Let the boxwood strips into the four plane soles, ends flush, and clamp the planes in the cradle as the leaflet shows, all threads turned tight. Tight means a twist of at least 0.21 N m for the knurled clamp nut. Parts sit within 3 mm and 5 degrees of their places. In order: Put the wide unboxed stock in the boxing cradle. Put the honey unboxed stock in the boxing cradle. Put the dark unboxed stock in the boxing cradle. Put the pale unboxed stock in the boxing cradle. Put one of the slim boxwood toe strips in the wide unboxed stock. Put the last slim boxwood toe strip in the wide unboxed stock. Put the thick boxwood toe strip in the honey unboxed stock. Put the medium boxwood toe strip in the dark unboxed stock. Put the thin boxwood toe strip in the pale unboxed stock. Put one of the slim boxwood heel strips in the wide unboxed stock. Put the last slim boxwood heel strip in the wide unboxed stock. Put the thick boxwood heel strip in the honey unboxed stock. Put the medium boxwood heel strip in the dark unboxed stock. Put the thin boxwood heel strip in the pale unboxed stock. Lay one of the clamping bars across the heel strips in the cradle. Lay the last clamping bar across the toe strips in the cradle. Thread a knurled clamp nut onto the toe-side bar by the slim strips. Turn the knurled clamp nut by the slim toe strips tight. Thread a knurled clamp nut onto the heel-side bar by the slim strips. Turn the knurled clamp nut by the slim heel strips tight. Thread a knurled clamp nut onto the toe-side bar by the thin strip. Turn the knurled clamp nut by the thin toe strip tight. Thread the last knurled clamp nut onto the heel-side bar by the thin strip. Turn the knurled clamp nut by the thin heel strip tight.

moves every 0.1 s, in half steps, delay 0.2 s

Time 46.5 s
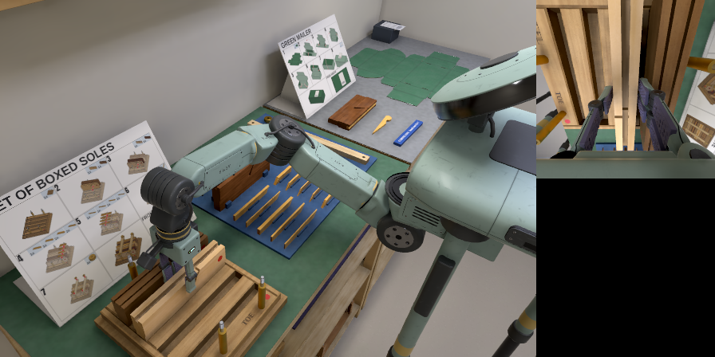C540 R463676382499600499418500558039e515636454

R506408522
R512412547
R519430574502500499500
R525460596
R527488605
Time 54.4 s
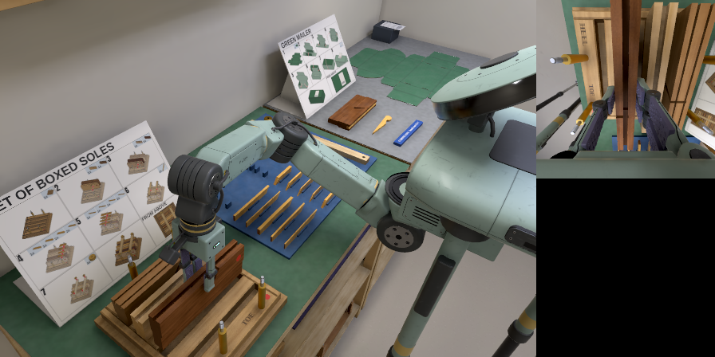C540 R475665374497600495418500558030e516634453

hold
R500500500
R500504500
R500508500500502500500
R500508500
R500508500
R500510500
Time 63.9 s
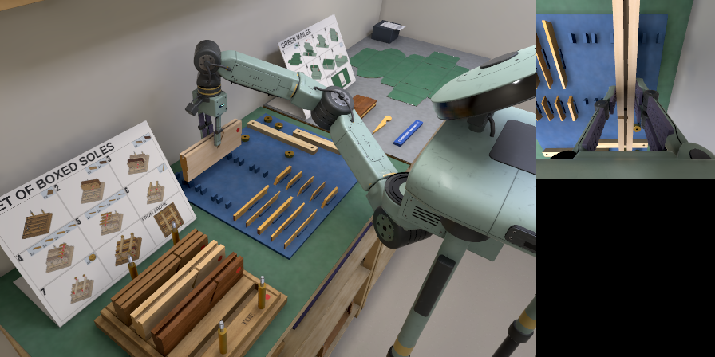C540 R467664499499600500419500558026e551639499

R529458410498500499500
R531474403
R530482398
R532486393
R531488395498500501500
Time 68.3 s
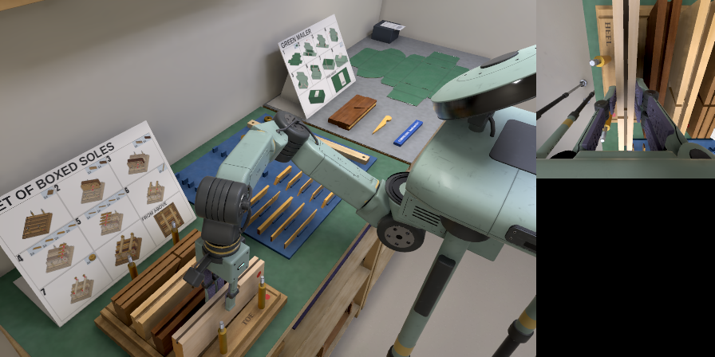C540 R487668366497600495419500558026e516631452

R501508502
R500508500501502498500
R500510500
R501508498503500497500
R499508498503500497500
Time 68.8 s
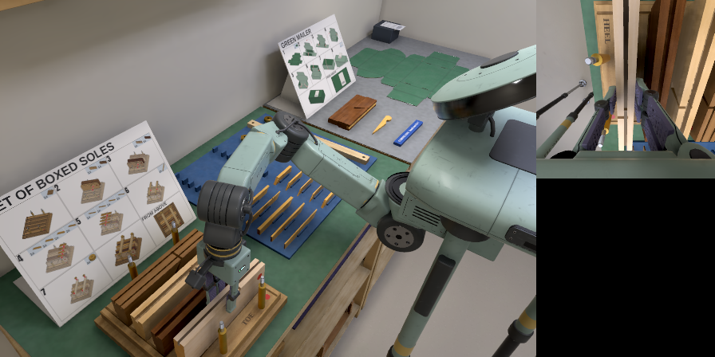C540 R487671367497600495419500558026e516632453

R499506498505500497500
R499508498
R499506498502500499500
R499508498502500499500
R499508498502500499500
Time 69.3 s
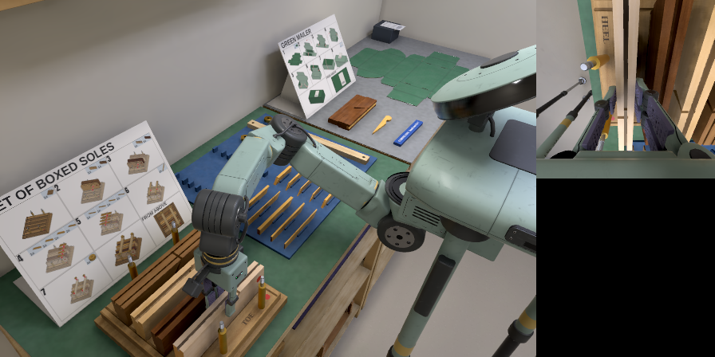C540 R487674366499600499419500558026e515633450

R501508498
R500506500
R500504500
R500504500
hold
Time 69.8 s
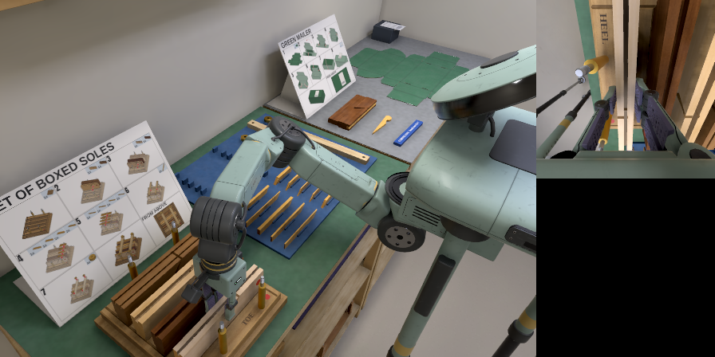C540 R486676365499600500419500558026e514634449

hold
R500498500
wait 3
R500500500500500500510
R500500500500500500505
hold
hold
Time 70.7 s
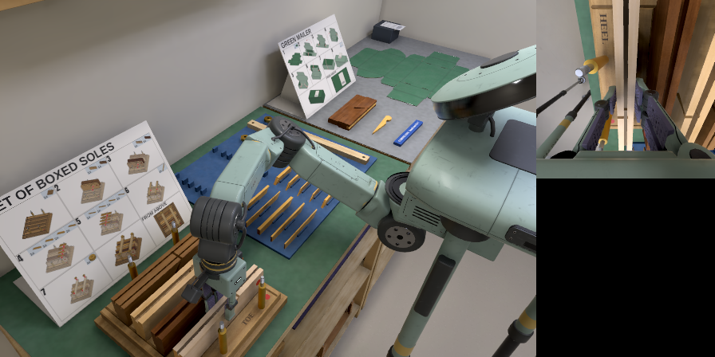C540 R486676365499600500419500558026e514634449

hold
hold
R500480500
R501456502
R504424507
R508404517500500500481
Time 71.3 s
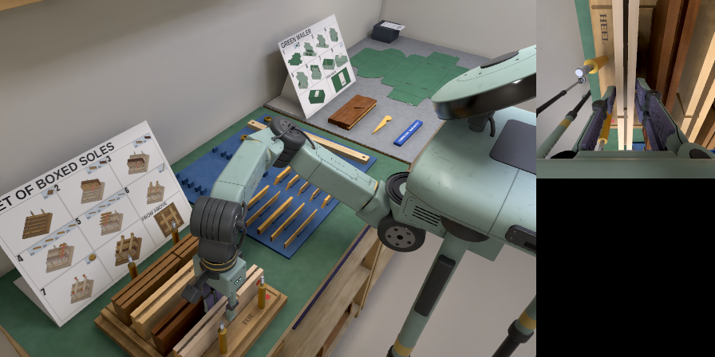C540 R486675365500600500419500558031e514633449

R520404539
R534424563
R543460585
R550490597
R551514601
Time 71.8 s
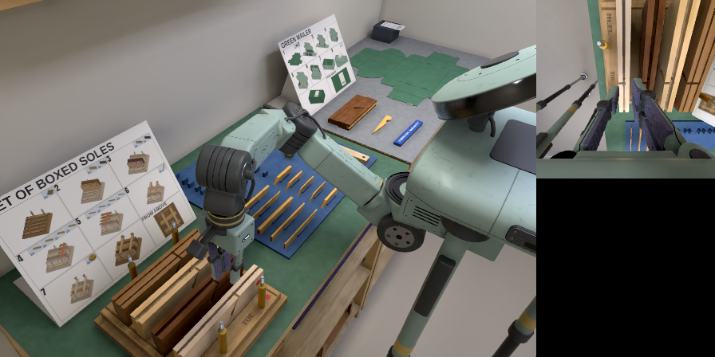C540 R490653373499600499419500558017e521624452

R551528601
R553534602e542540597
R553534602
R551534599
R551534599
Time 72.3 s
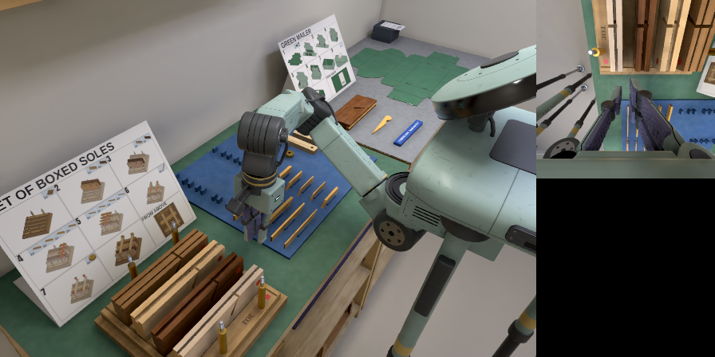C540 R504656399498600499419499558012e532629478

R553534602e589530583
R551532599e612512575
R551532599e624512568
R553534600501500496500e636510556
R551534599e645508544
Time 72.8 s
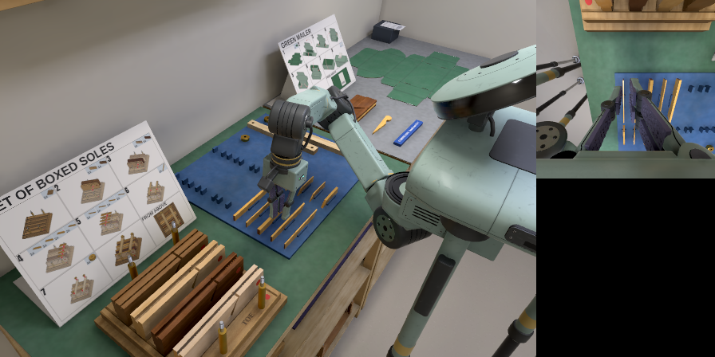C540 R517664425499600499419499558012e553638501

R552532597e645512532
R551532599e651512517
R550530597e652504499
R550530597e644512490
R550530597e635510477
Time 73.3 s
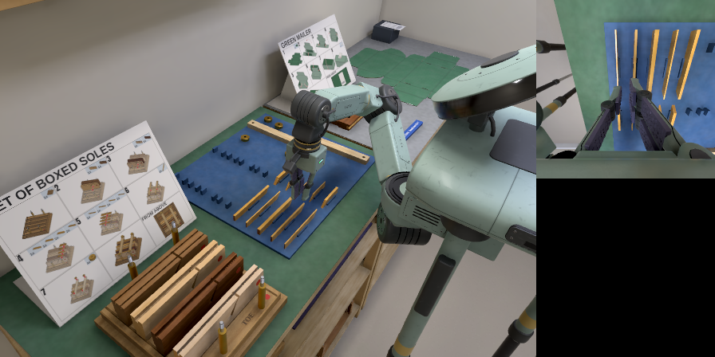C540 R531673452500600499419500558012e592642512

R546528588e619500467
R541526578e593508470
R528530556e562510478
R518534538e547502480
R509530519e527494485
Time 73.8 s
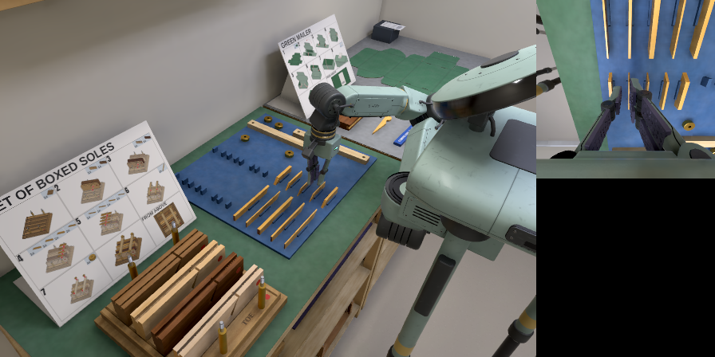C540 R543681475500600499419500558012e625645506

R503520505
R500512500
hold
hold
hold
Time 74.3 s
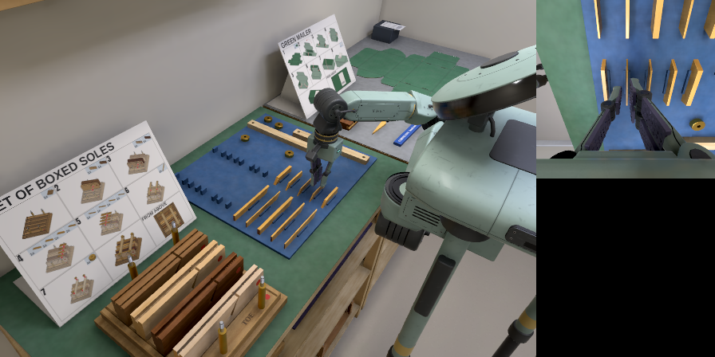C540 R546687480500600500419500558012e631646503

hold
R498508501
R498518501
R498524501
R498524501500498500500
R498522499
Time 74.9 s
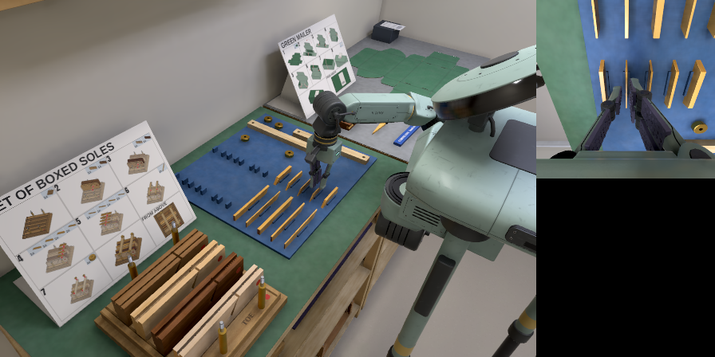C540 R546690480500600500419500558012e631646503

R500520500
R500512500
hold
hold
R500500500499500502488
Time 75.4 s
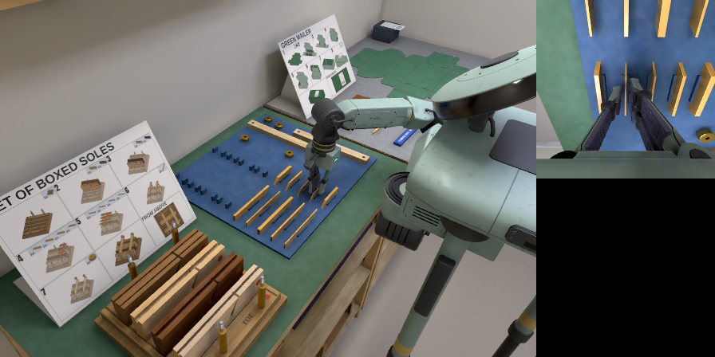C540 R545694481500600500418500557012e631649504

hold
R500500500500500500500
hold
hold
hold
hold
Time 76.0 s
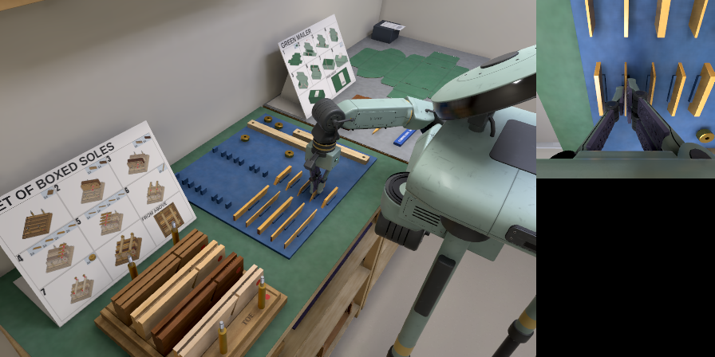C540 R545694480500600500418500557003e631649504

hold
R498478499
R493456494
R473444476
R450442457
R430452439
R422466431e393450512
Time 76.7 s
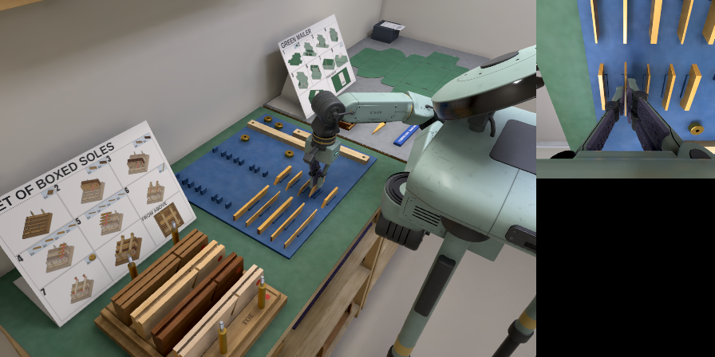C540 R543687479500600500418500558003e628645504

R420474428e381474517
R416474427e367494517
R418474430e370490504
R418474430e373492494
R420474430e376492482
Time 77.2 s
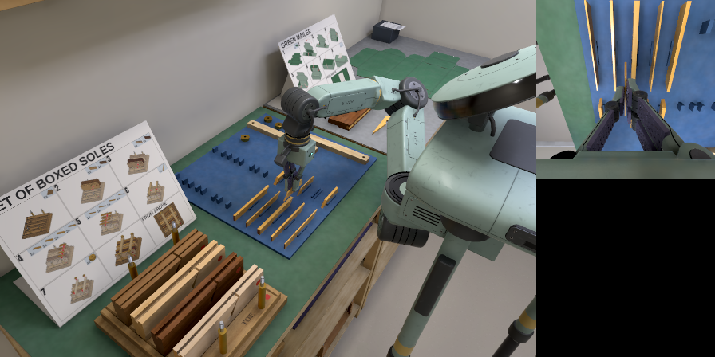C540 R523677461500600500418500557003e598634507

R418476428e374502475
R418474430e385492464
R416474427e386496456
R416472427e390500449
R418474430e403496440
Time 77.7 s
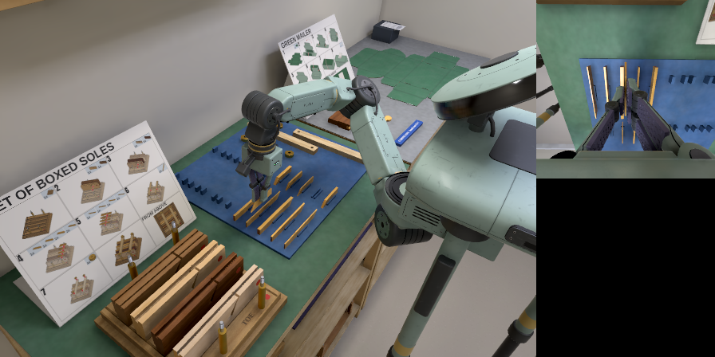C540 R501670442501600500418501557003e565631502

R418474430e415484431
R418474428
R420474430
R421476433
R426482438
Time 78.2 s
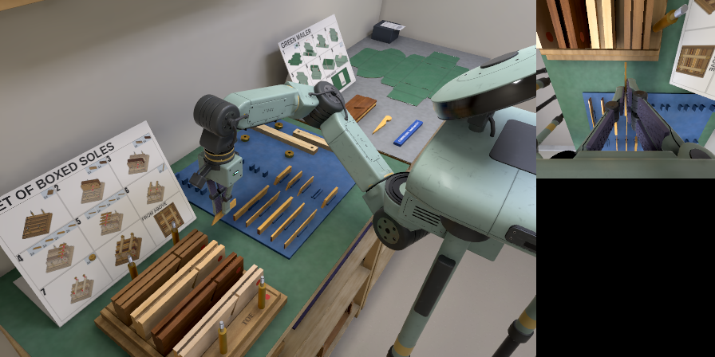C540 R480663423501600500418501557003e539629484

R436494447
R458516465
R476534483
R491534495
R498524499
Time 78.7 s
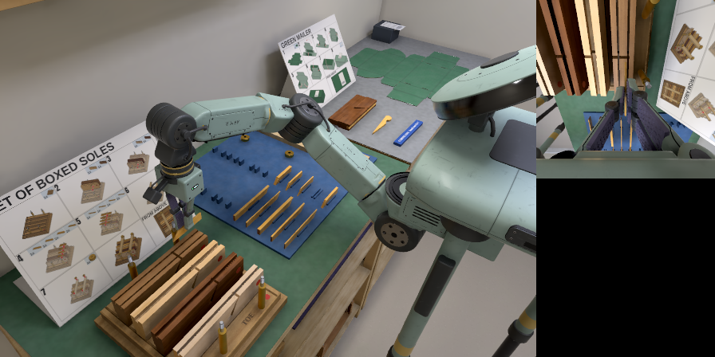C540 R462660407501600500418501557003e525628466

R499512502
hold
hold
hold
hold
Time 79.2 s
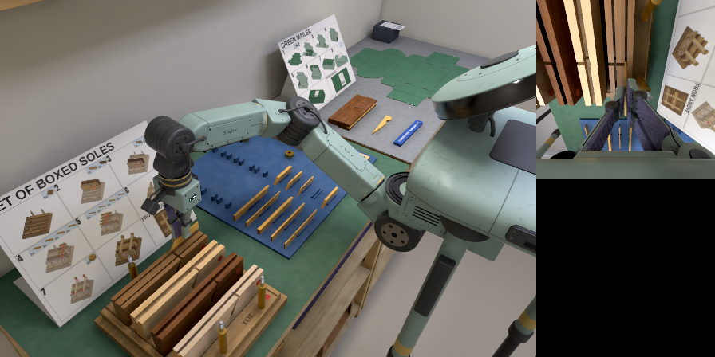C540 R461666407500600500418500557003e524630467

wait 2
R500502500
R500506500502502501500
R500510500
R500510500
R500510500
R500510500
R500510500
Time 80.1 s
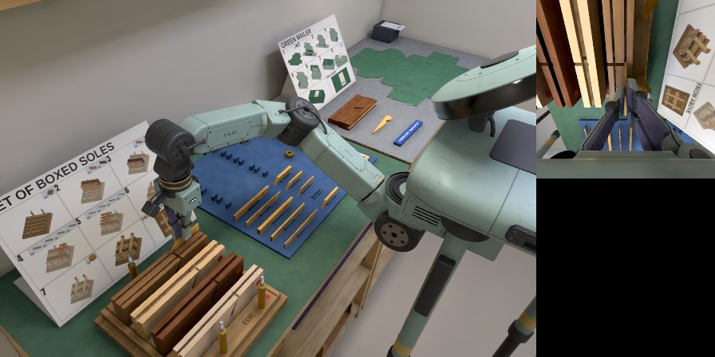C540 R461667407500600501419499558003e524630467

R500512500
R500512500
R500510500
R500506500
hold
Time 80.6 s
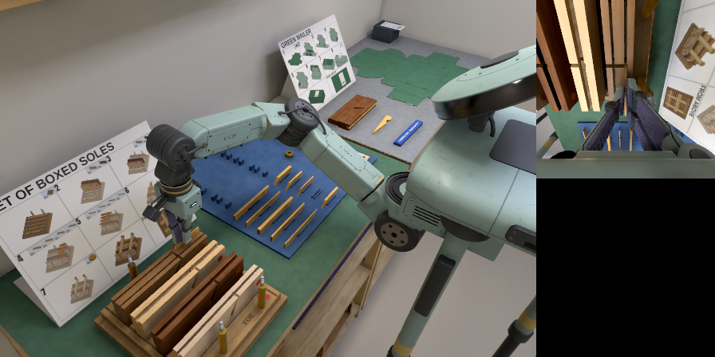C540 R461670407500600500419500558003e523632468

hold
R500500500
hold
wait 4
R498502499500500500510
hold
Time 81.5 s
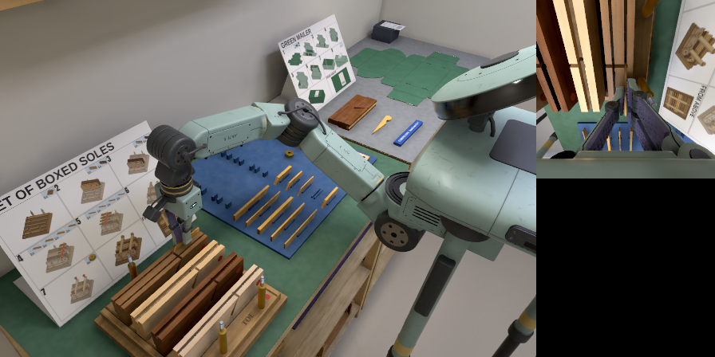C540 R461670407500600500419500558003e523632468

hold
hold
hold
R500498500500500500492
hold
hold
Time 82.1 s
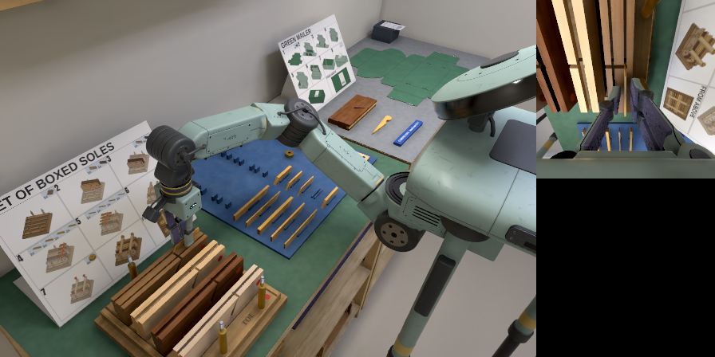C540 R461671406500600500419500558016e523632468

hold
hold
R502480501
R507460506
R526456526
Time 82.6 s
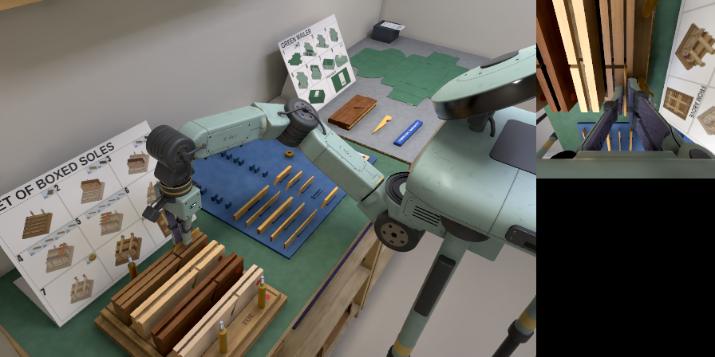C540 R461670406500600500419500558006e523632468

R546470550500500500506
R564490570
R572510576
R572522576
R576524577
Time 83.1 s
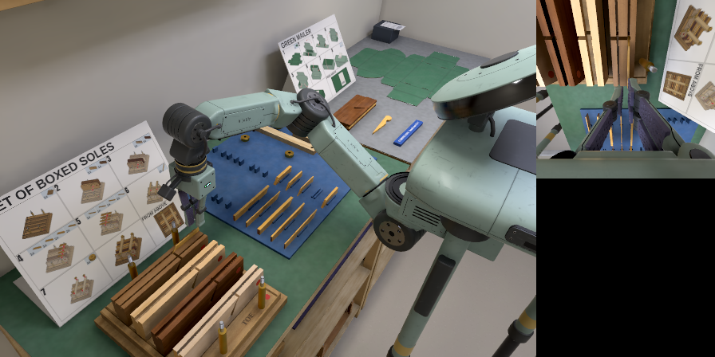C540 R470663416499600500419499558010e532628476

R574522577
R572522576
R572522578
R574522577
R576522579
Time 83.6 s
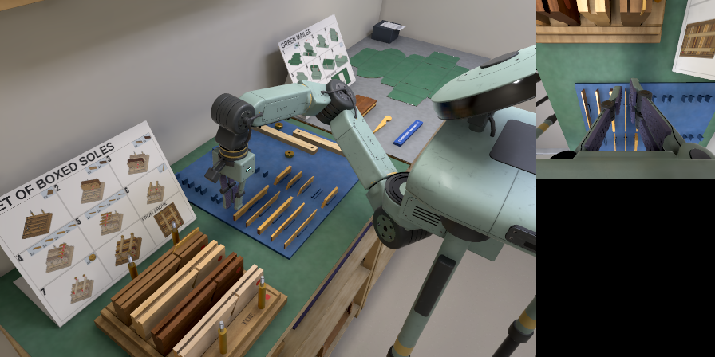C540 R489668436499600500419499558012e552632496

R572522576
R572522576
R572522576e609518526
R576522579e620508515
R576520577e624500501
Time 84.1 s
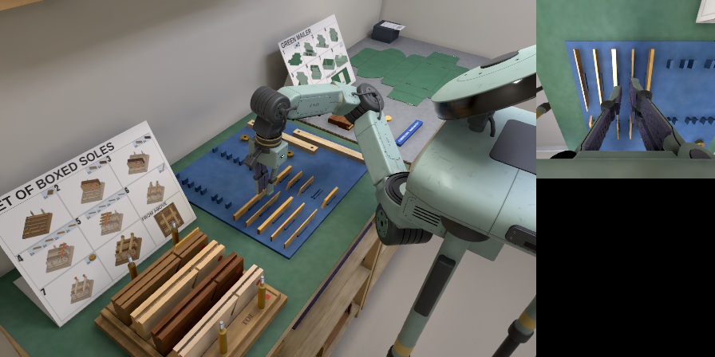C540 R508674456499600500419499558012e576642510

R574522577e619510496
R570522576e616502485
R562518567e596508483
R555516557501500498500e580506481
R539524540e562498480
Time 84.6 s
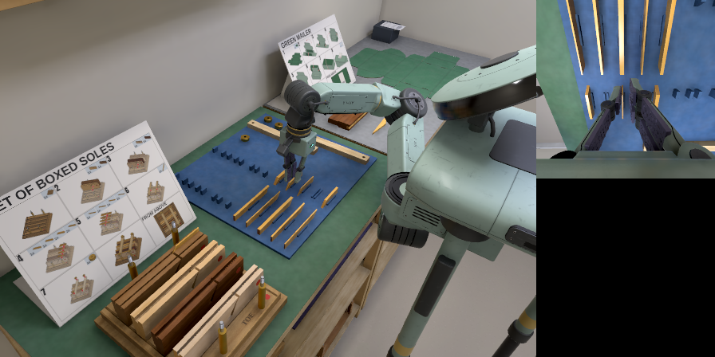C540 R528680477499600500419499558012e609644510

R524530525e542498485
R511528513
R503518505
R500510500
hold
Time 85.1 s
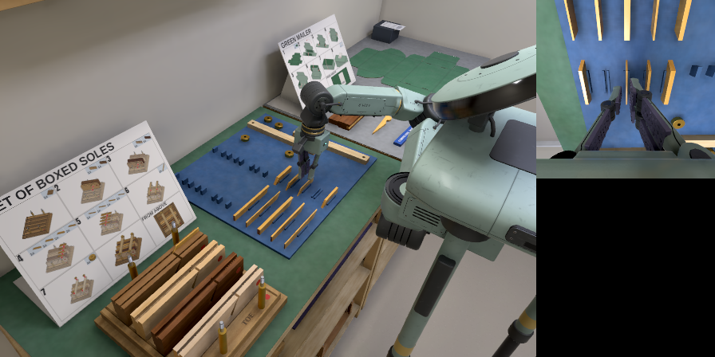C540 R537686486500600500419500558012e623645507

hold
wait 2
R500508500
R499518502
R498526501
R498526501
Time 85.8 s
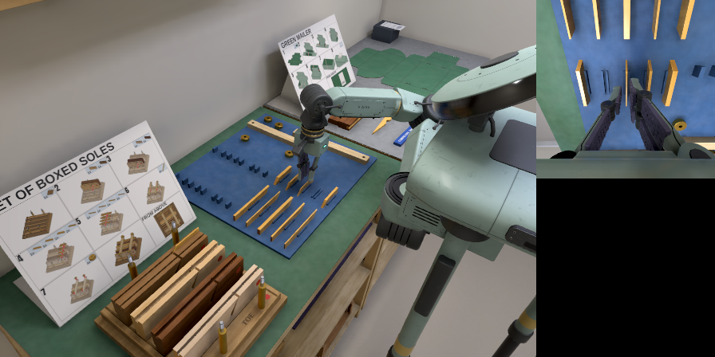C540 R537688486500600500419500558012e623646507

R500524500
R500520500
R500512500
hold
hold
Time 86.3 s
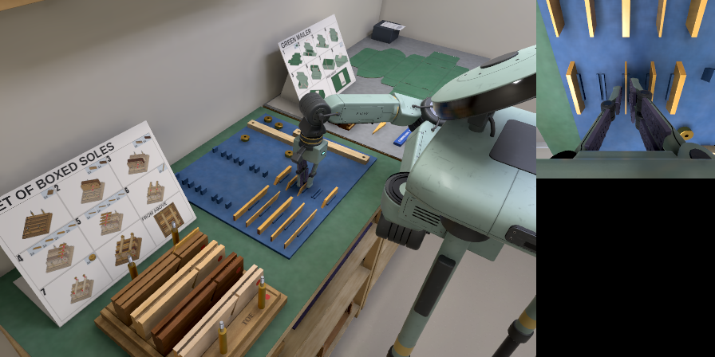C540 R537694487500600500419500558012e623649508

R500500500500500500488
hold
hold
hold
hold
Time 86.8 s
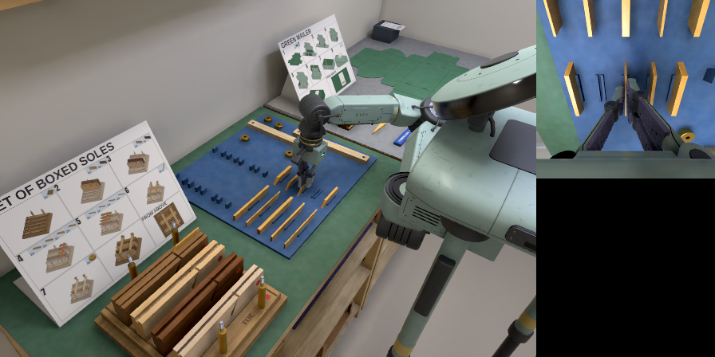C540 R537695487500600500419500558003e623649508

hold
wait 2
R500478500
R495456495
R478442473
R458442451
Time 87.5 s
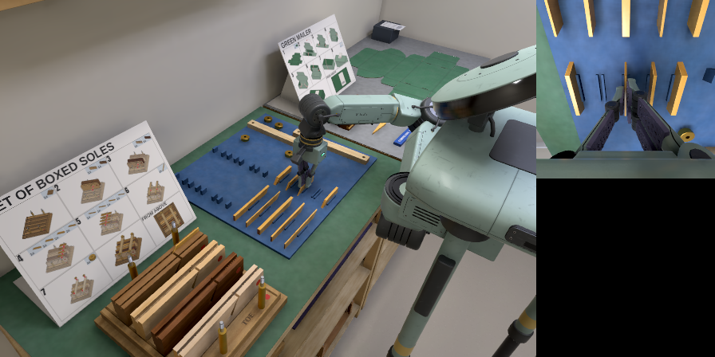C540 R537693487500600500419500558003e623649508

R440454433
R432468423
R429472418e398464501
R429474420e392480501
R429474420e382494500
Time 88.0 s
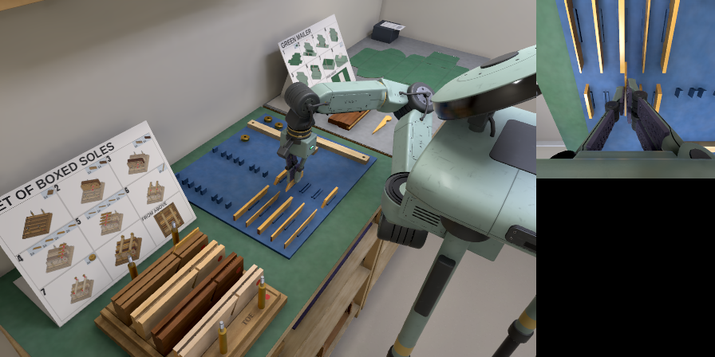C540 R525680473500600501419500558003e607636507

R429474418e382494492
R429474418e380500485
R429474418e383498474
R429474420e392490464
R429474420e391498457
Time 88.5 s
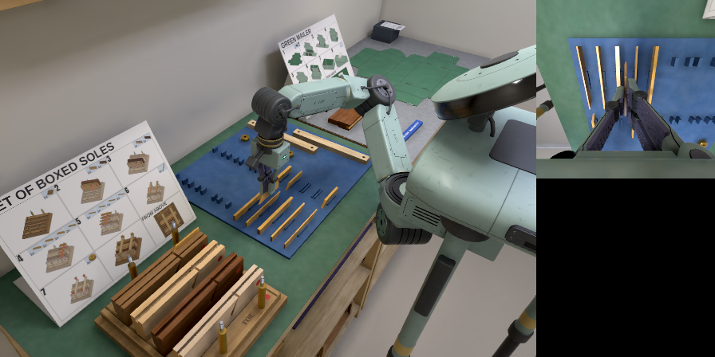C540 R507673452501600500419500558003e576632505

R429474420e398496449
R429476418
R431474421
R431472421e413502430
R430474423e414512428
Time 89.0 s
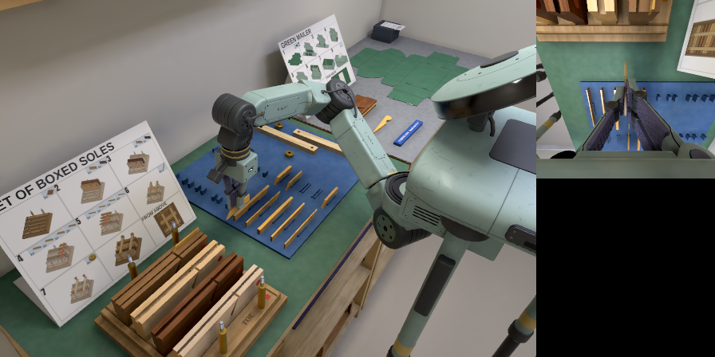C540 R488666430501600500419501558003e548630492

R430478423
R437482429
R448494442
R465516463
R478534481
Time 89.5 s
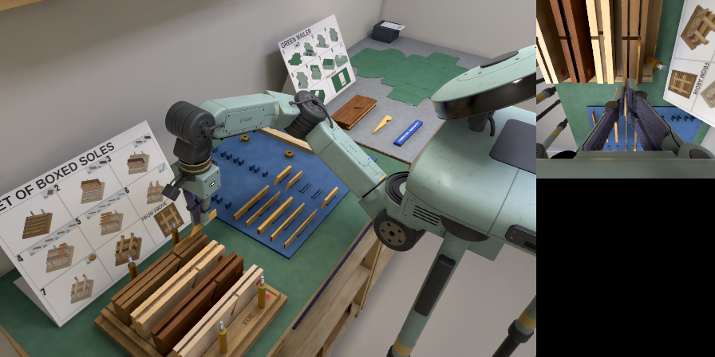C540 R470660409501600500419501558003e527629471

R491534495
R498524499
hold
R500502500
R500500500
